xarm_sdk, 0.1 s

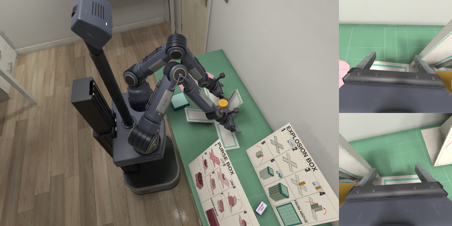R 593 -111 80, 69 -1 -72, -2 -100 -1, 110. L 598 119 82, 70 0 -72, 0 -100 0, 109. Base. Camera 172 -635 1154, 4 53 -85, 98 -17 -6
right.set_servo_cartesian([593.2, -110.8, 79.6, -179.4, -43.6, -1.4])
right.set_gripper_position(848)
left.set_servo_cartesian([597.5, 119.4, 82.1, -179.8, -44.0, -0.2])
left.set_gripper_position(845)
base.move(0.0, 0.0, 0.0)

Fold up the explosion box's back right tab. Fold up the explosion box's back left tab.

right.set_servo_cartesian([590.5, -114.3, 81.8, -180.1, -46.0, -0.4])
right.set_gripper_position(850)
left.set_servo_cartesian([592.8, 122.4, 82.2, -180.0, -45.8, -0.5])
left.set_gripper_position(844)
base.move(0.1, 0.0, 0.0)
